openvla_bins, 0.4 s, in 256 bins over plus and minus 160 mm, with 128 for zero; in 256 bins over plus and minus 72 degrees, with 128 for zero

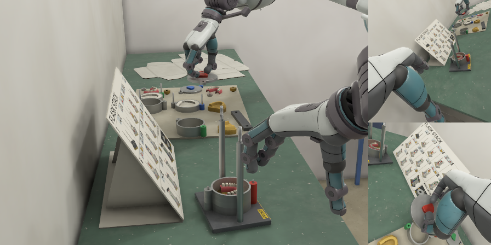R 50 -142 1504, 2 93 36, -72 26 -64, 14, tips 25 34 134, 26 80 136, 8 55 79. L 169 87 751, 0 83 56, 70 40 -60, 119, tips 22 14 152, 30 -130 154, 6 -130 154. Base. Camera 620, -4 -93 -36

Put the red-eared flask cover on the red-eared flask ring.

135 134 70 130 156 138 0 128 128 128 128 128 128 128 128 128 128 128 128 128 128 128 255 128 128 128 128 128 128 128 128 128 128 128 128
